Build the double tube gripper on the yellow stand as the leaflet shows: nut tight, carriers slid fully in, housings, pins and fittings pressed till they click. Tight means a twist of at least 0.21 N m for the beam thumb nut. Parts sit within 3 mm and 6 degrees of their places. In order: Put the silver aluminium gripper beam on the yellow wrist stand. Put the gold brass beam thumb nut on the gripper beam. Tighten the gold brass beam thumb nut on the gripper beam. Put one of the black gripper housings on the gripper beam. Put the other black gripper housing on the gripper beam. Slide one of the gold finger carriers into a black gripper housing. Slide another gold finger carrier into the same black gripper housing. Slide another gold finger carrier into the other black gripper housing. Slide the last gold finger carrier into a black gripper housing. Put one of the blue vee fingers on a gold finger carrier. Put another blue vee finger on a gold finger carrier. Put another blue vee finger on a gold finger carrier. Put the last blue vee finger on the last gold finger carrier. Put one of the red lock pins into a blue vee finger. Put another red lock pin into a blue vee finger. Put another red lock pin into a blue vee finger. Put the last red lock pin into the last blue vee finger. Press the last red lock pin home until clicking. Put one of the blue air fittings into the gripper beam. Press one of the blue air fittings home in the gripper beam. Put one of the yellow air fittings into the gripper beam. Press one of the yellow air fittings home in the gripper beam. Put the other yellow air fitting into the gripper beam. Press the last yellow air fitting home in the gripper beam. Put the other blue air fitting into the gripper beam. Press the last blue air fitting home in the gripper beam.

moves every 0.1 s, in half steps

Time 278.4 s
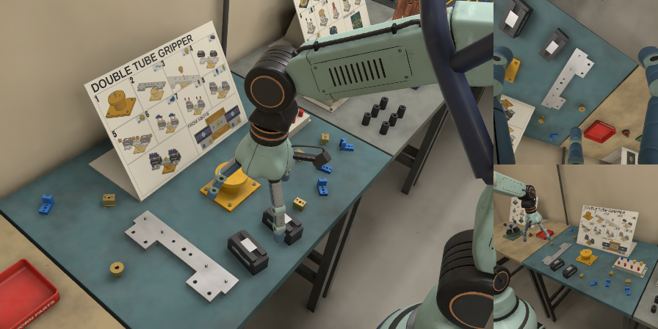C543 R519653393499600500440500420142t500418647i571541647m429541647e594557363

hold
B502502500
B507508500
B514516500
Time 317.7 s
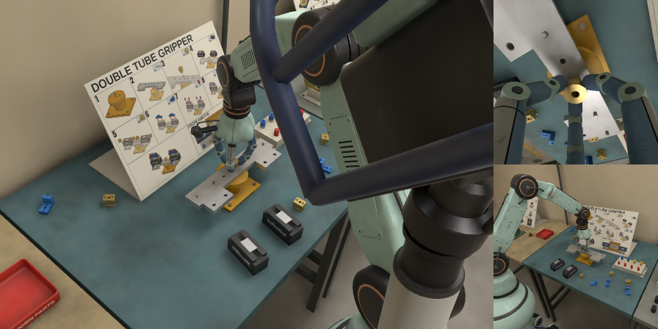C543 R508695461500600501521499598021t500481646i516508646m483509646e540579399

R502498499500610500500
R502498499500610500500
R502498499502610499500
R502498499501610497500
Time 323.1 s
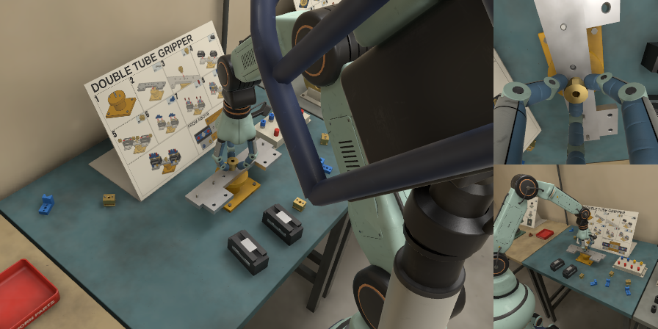C543 R509695461500600500520500402024t500480647i517510647m483510647e540579399

Rt500515492i481489488m521488487
R500500500500508500500i482490489m520488488
R500498500500546500500
R500498500500586500500i482491490
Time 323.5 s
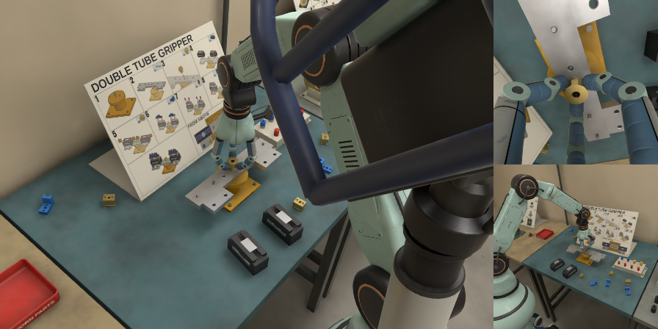C543 R509695461500600500505500400021t500482646i516508646m484510646e540579399

R500498500502606499500t500514493i480491489m520487488
R500498500501610497500t500516492i478490487m522485486
R500498500500610500500t500518490i475489484m524484483
R500498500500610500500t500519490i474488484m525483483
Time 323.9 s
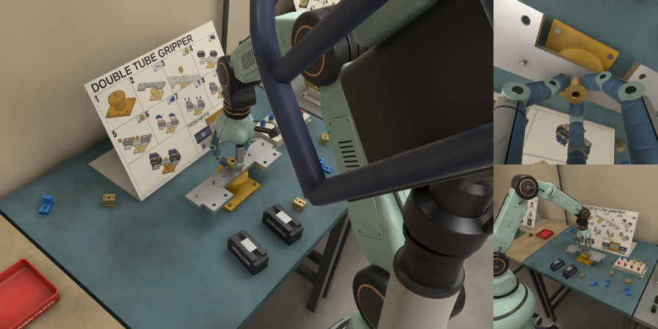C543 R509695461500600500425500434020t500482646i516508646m485510646e540579399

R500498500500610500500i474489484
R500498500502610499500
R500498500502610499500
R500498500500608500500
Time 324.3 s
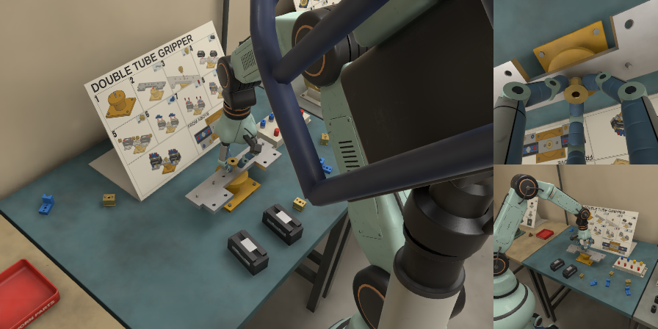C543 R509695461500600501400500510020t500482646i516508646m485510646e540579399

R501498502500610500500
R501498502500612500500
R500498500500610500500i473490484
R501498502499610498500
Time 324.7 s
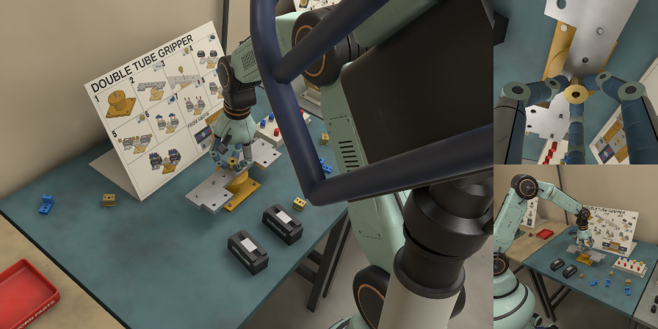C543 R509695461500600500440500580020t500482646i516508646m485510646e540579399

R501498502501610497500
R501498502502608499500
R501498502502608499500i473491484m524482483
R501498502500610500500
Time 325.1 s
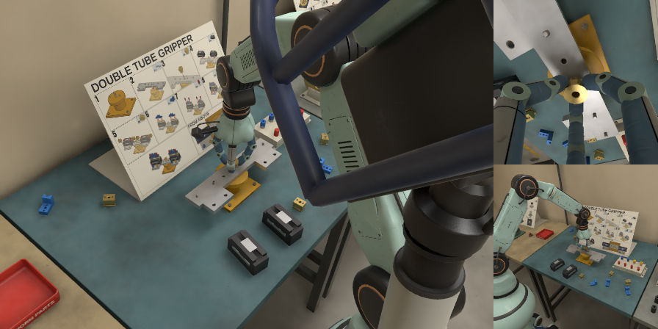C543 R509695461501600500518500598020t500482646i516508646m485509646e540579399

R501498502500610500500
R503498501502610499500
R502498499502610499500
R502498499502610499500
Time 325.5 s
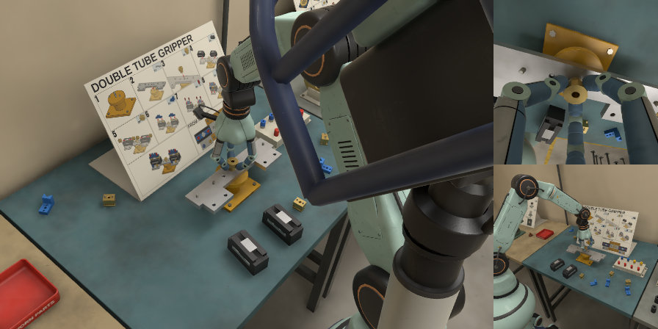C543 R508695461500600500578500562020t500482646i515508646m484509646e540579399

R502498499500610500500
R502496499500610500500
R502496499502610499500
R502498499501610497500
